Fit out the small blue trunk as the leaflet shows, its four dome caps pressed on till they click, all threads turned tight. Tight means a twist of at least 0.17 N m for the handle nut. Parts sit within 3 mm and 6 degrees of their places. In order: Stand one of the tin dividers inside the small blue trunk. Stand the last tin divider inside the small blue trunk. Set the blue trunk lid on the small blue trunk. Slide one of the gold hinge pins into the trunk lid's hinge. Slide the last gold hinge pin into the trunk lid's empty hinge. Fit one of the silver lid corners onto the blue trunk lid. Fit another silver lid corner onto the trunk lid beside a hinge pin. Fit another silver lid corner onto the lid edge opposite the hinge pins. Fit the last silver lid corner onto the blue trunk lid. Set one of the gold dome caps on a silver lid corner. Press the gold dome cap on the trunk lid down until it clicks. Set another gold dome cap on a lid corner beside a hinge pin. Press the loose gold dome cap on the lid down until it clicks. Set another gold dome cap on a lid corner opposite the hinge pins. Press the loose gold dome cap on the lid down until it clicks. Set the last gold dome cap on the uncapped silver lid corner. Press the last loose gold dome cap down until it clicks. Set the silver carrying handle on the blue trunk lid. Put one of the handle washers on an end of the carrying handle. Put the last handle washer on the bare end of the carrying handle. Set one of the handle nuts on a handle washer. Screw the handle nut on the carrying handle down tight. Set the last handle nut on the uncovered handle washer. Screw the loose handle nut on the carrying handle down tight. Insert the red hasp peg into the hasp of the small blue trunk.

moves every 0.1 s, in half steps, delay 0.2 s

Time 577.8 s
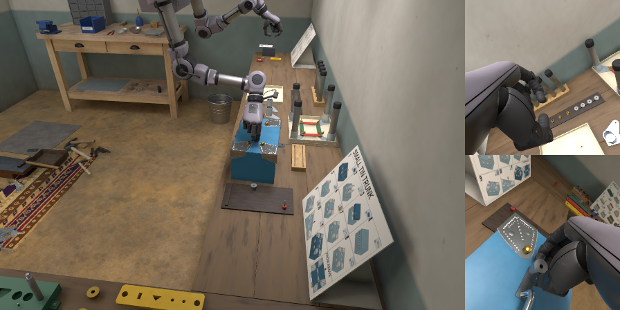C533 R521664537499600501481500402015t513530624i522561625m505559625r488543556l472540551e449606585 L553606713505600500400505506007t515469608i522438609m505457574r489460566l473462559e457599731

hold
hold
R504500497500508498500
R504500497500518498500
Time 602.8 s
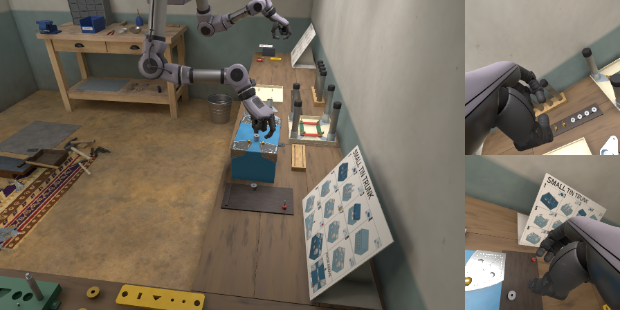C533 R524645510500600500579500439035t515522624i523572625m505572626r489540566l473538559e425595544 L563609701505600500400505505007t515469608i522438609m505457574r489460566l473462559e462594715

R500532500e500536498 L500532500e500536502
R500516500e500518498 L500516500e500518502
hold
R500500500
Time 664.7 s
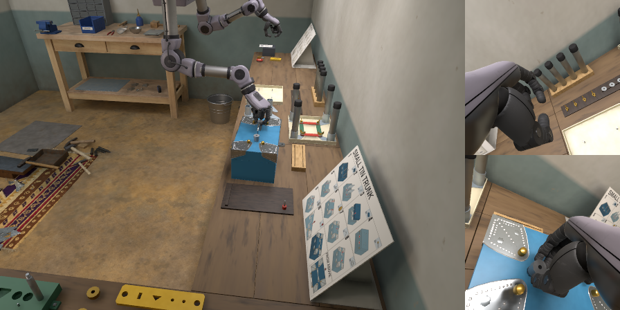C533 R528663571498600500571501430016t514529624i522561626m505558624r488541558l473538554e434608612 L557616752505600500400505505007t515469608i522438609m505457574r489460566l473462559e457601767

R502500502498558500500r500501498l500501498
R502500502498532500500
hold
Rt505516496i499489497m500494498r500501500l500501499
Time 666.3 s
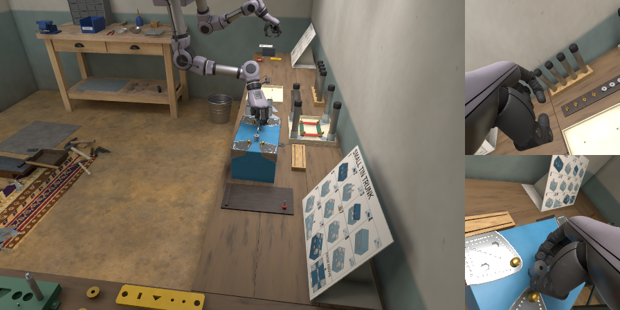C533 R528663571498600499534500406030t514522624i522568626m505567625r488541559l473538554e443608618 L557616752505600500400505505007t515469608i522438609m505457574r489460566l473462559e457601767

R500498500r500499505
hold
hold
R500498500500496500500r500500501
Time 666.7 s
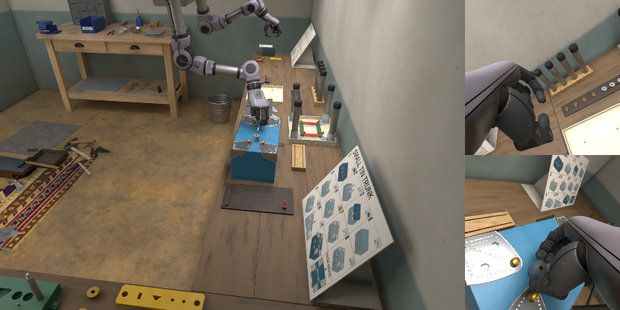C533 R528663571498600499534500406030t515524624i522569626m505569625r489540565l473538559e443608618 L557616752505600500400505505007t515469608i522438609m505457574r489460566l473462559e457601767

R500498500500476500500
R500500500500452500500
R498502500502422500500
R500500500502396500500
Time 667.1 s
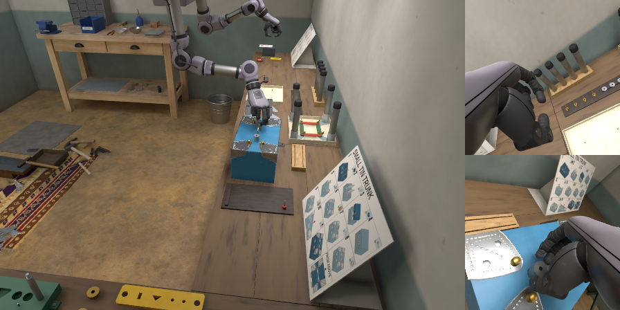C533 R528663571498600499550500414030t515524624i522569626m505569625r489540566l473538559e439608617 L557616752505600500400505505007t515469608i522438609m505457574r489460566l473462559e457601767

R498500500500386500500
R500498500502386498500
R500498500504382497500
R500496498504384499500i500500499
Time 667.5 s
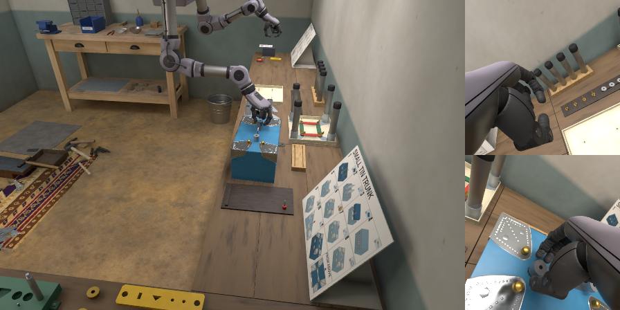C533 R528663572498600498597501478030t515524624i522569626m505569625r489540566l473538559e429605601 L557616753505600500400505505007t515469608i522438609m505457574r489460566l473462559e457601767

R500498500502384500500
R500498500504384499500
R498498500504384499500
R500496500504388499500
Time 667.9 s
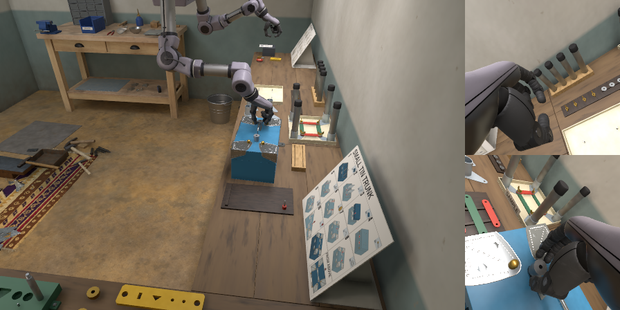C533 R528664572500600497580502560030t515524624i522569625m505569625r489540566l473538559e436599583 L557616752505600500400505505007t515469608i522438609m505457574r489460566l473462559e457601767

R500498500504406501500
R500500502504432501500
R498502502502464502500
R500500500
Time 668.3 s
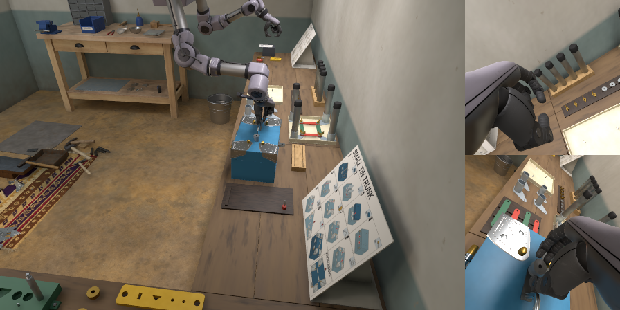C533 R528663572502600500525500597030t515524624i522569625m505569625r489540566l473538559e455595582 L557616752505600500400505505007t515469608i522438609m505457574r489460566l473462559e457601767

R500500500500498502500
R500500500
hold
R500500500500498500500m500499500
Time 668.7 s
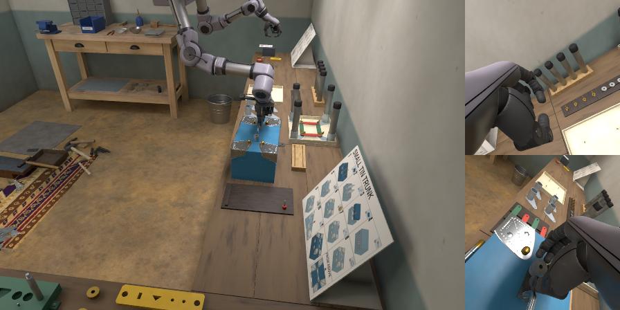C533 R528663572501600500519500598030t515524624i522569625m505569625r489540566l473538559e457594582 L557616752505600500400505505007t515469608i522438609m505457574r489460566l473462559e457601767

R500502500500486500500t500504500i500496500m500496500
R498502502500476500500t500507500i499493500m500492500
R500502502500482500500t500510500i499490500m500490500
Rt501505499i500499500m500499500r500500499
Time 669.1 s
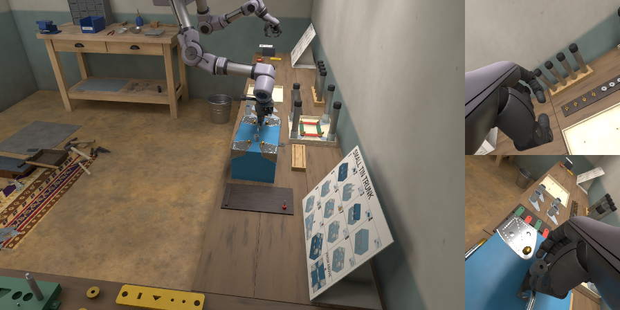C533 R528664572502600500510500600024t515527624i522566625m505565625r489540566l473538559e460594583 L557616752505600500400505505007t515469608i522438609m505457574r489460566l473462559e457601767

Rt502515495i500497498m500497497r500500497l500500498
Rt503527489i499491496m500491494
Rt503528488i499489495m500489494r500500497l500500498
R501500504500504500500t503529489i499487496m500486495r500500497l500500498
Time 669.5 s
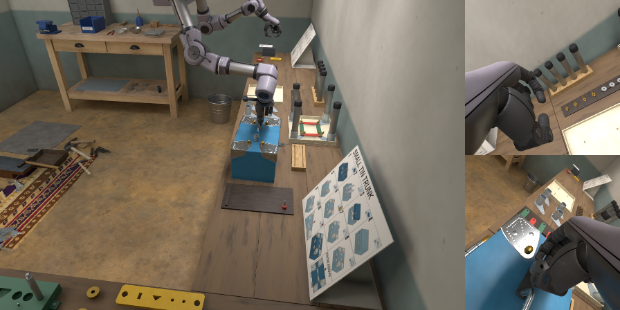C533 R528664572501600500507500600017t515531623i522562624m505562624r489540564l473538557e461594583 L557616752505600500400505505007t515469608i522438609m505457574r489460566l473462559e457601767

R501500506500524500500l500500498
R501500504500548500500r500500497l500500498
R501500504500578500500t504529488l500500498
R503500504500602500500m500487494r500501497l500501498
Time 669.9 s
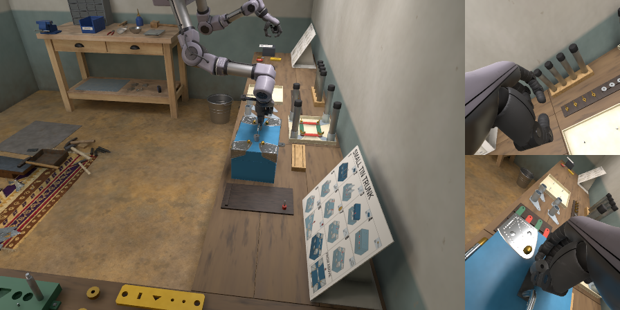C533 R528664572501600499524500597016t514531624i522561624m505561624r489540560l473538555e456595582 L557616752505600500400505505007t515469608i522438609m505457574r489460566l473462559e457601767

R503502504500612498500
R505500503499608496500r500501498l500501498
R505500503501590496500
R504500501501564496500
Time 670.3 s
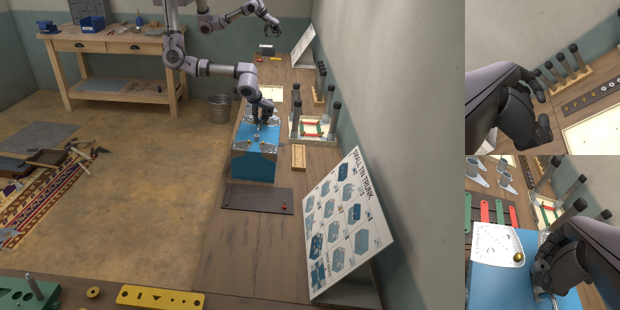C533 R528664572500600498585501552015t513531624i522561624m505561624r488541557l473539553e434599584 L557616752505600499400505505007t515469608i522438609m505457574r489460566l473462559e457601767

R504498501500538498500t508529488r500501499l500501499
hold
hold
Rt510530488r500501500
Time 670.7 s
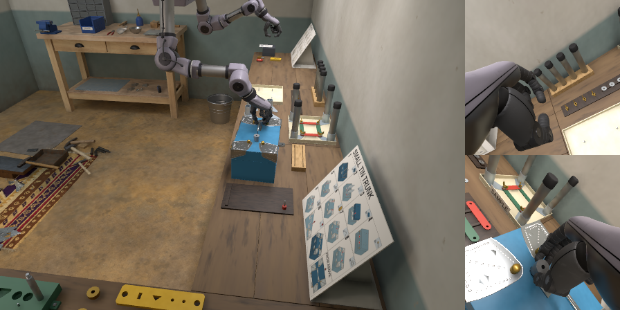C533 R528664572500600499597500525015t511531624i522560624m505562624r488542556l472540551e429602589 L557616752505600500400505505007t515469608i522438609m505457574r489460566l473462559e457601767

R504500499500502498500
R504500499500510498500
R504500499500518500500
R504500499500528500500
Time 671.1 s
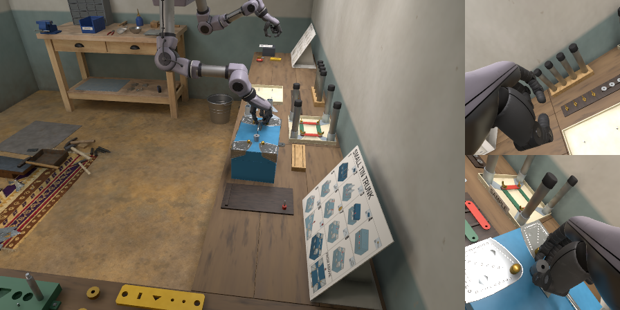C533 R528664572501600499598500522015t513531624i522561624m505561624r488543556l472540551e429602590 L557616752505600500400505505007t515469608i522438609m505457574r489460566l473462559e457601767

R504500499500536500500
R504500499498534500500
R506500499498526498500
R504500499500514498500t509530487
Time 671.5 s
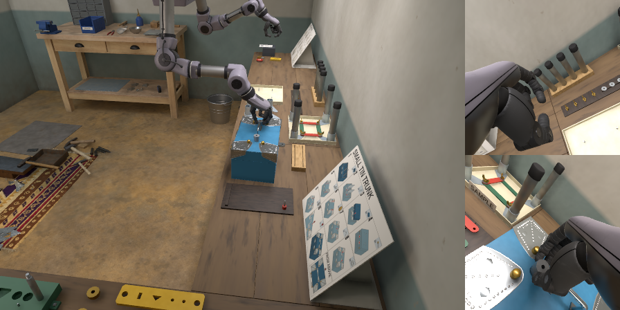C533 R528664572500600499600500500015t513531624i522560624m505562624r488543556l472540551e428604595 L557616752505600500400505505007t515469608i522438609m505457574r489460566l473462559e457601767

hold
hold
hold
R504500497500508500500
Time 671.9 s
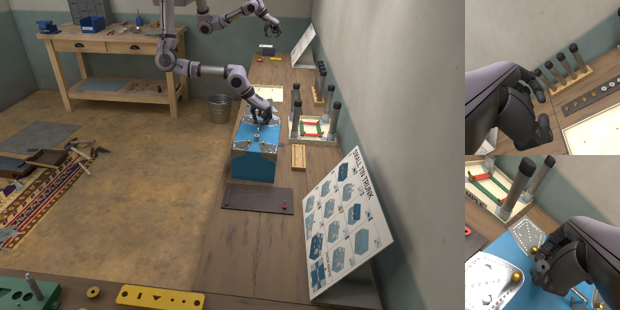C533 R528664572500600499600500495015t513531624i522560624m505562624r488543556l472540551e427604597 L557616752505600500400505505007t515469608i522438609m505457574r489460566l473462559e457601767

R504498497500516500500
R506498497500522500500t510530487
R506500497498526500500
R504500497498524498500
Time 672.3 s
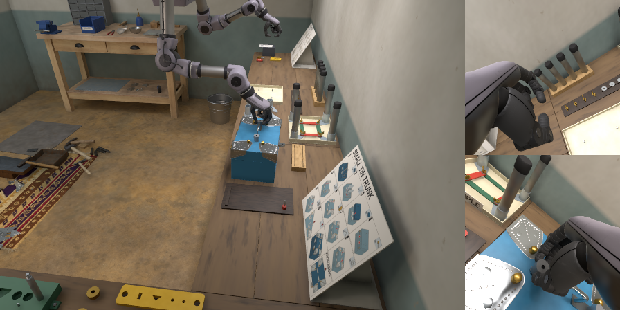C533 R528664572500600499599500486016t514530624i522560624m505561624r488543556l472540551e428605599 L557616752505600500400505505007t515469608i522438609m505457574r489460566l473462559e457601767

R504498497500518498500
R504500497500510500500
hold
hold
